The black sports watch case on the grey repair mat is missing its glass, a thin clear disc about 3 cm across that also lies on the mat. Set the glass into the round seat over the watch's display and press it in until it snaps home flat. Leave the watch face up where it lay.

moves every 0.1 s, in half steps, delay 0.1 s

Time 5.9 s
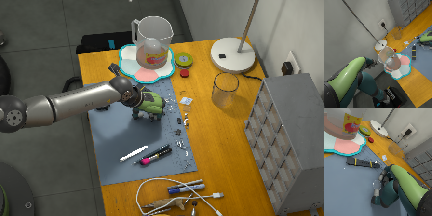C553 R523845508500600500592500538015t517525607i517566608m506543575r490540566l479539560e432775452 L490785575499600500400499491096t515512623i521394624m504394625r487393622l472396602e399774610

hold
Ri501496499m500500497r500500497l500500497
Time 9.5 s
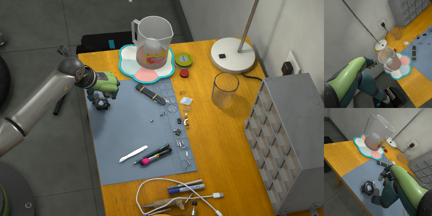C553 R487832514500600500586500551015t517526607i517567608m506544567r490542560l478540554e416790432 L490785575499600500400499491096t515512623i521394624m504394625r487393622l472396602e399774610

R496540502
R500530500
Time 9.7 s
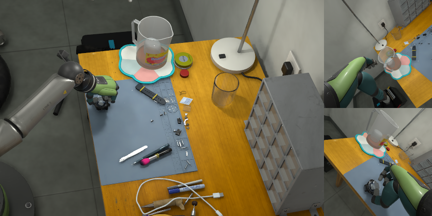C553 R486837514500600500586500551015t517526607i517567608m506544567r490542560l478540554e415791432 L490785575499600500400499491096t515512623i521394624m504394625r487393622l472396602e399774610

R500518500
R500510500
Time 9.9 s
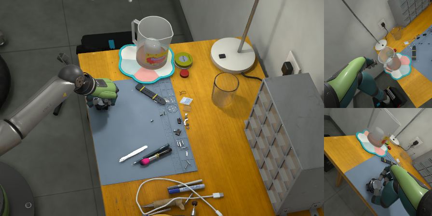C553 R486840514500600500586500551015t517526607i517567608m506544567r490542560l478540554e414792433 L490785575499600500400499491096t515512623i521394624m504394625r487393622l472396602e399774610

hold
hold
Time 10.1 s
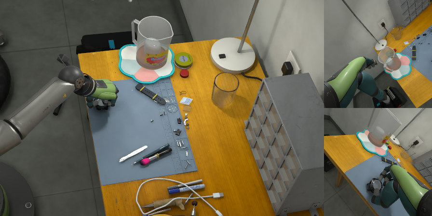C553 R486841514500600501586500551015t517526607i517567608m506544567r490542560l478540554e414792433 L490785575499600500400499491096t515512623i521394624m504394625r487393622l472396602e399774610

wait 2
R498502498
R498506498
R498506500
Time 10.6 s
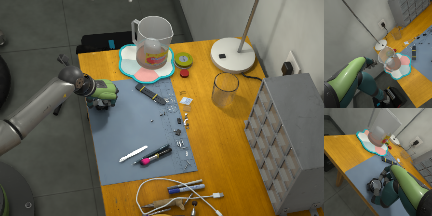C553 R486841514500600501586500551015t517526607i517567608m506544567r490542560l478540554e413792433 L490785575499600500400499491096t515512623i521394624m504394625r487393622l472396602e399774610

hold
hold
